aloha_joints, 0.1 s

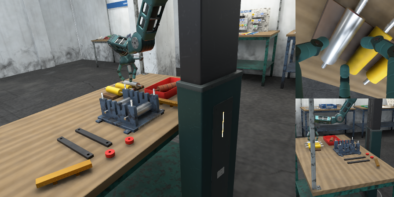R joints 0 24 72 -40 -89 -100, 527 -72 73, 0 0 -100, -14 99 0, 61, tips 0 -39 153, 34 19 152, -33 19 152. Torso joints 823. Base. Camera -544 595 411, 75 -56 -36, -62 -78 -9
[0.005, 0.426, 1.251, -0.691, -1.559, -1.751, 0.41, 0.000, -0.039, 0.153, 0.034, 0.019, 0.152, -0.033, 0.019, 0.152, 0.823, 0.000, 0.000, 0.000]

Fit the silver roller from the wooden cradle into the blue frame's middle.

[0.022, 0.444, 1.194, -0.690, -1.518, -1.741, 0.41, 0.000, -0.039, 0.153, 0.034, 0.020, 0.152, -0.033, 0.019, 0.152, 0.823, 0.000, 0.000, 0.000]
